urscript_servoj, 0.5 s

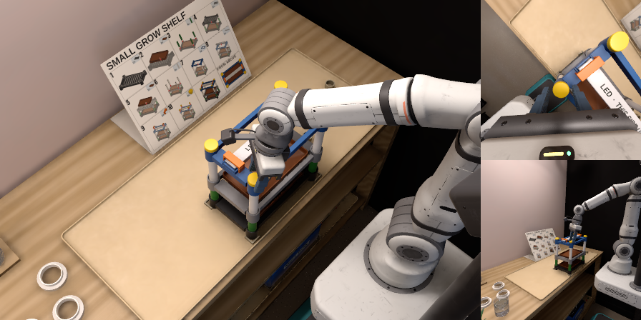R joints -23 -8 128 7 51 144, 379 158 288, 10 14 -98, 82 -57 1, 45. Torso joints 480. Base. Camera -27 625 1286, 39 -40 -83, -71 -70 0
servoj([-0.4049, -0.1339, 2.2345, 0.1135, 0.8936, 2.5119])
rq_move(151)
set_torso([0.480])
set_base([0.000, 0.000, 0.0000])

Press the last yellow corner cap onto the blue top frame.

servoj([-0.4914, -0.1844, 2.1165, 0.0853, 1.0534, 2.6263])
